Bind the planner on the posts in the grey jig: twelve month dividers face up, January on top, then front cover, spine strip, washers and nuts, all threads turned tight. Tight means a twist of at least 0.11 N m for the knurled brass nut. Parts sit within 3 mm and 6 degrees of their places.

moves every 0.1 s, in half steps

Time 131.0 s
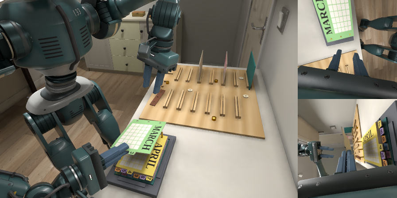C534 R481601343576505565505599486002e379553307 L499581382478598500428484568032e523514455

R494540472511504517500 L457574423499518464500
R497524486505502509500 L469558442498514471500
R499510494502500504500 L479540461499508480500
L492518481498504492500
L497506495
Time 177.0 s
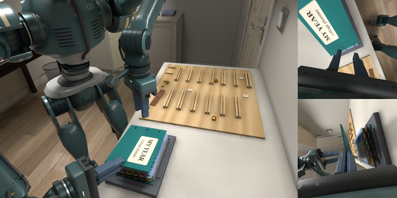C534 R479605334576511564496599487003e389556337 L492594370500600500449500586032e511510437

R507506517500502504500
R509510525500502504500
R507512526500502504500
R505514518
R503514510
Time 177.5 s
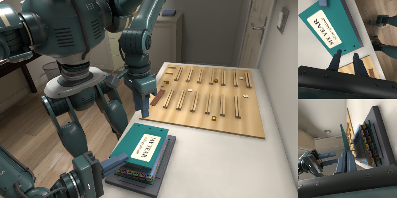C534 R481607339577514563492599487003e387555337 L492594370500600500449500586032e511510437

R503512505
R502508504
R500506500498500501500
R500506500
R499506498
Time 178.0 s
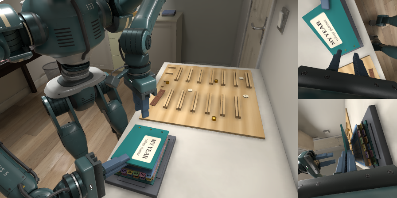C534 R481610340576514563492599487003e388556337 L492594370500600500449500586032e511510437

R499508498
R499508498
R500508500498500501500
R500506500
hold
